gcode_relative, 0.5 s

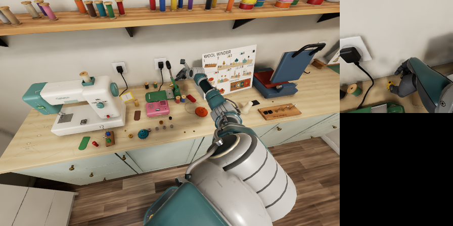R 635 -587 86, 57 35 -74, 53 -85 1, 19, tips 15 23 125, 15 70 126, 6 44 74, -10 41 66, -21 39 60. Base. Camera 109 -55 639, 45 -40 -80, -66 -75 0

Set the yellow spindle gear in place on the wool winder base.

G91 G1 X3.6 Y-0.4 Z-5.3 A-0.1 B-0.6 C0.3 S18.8
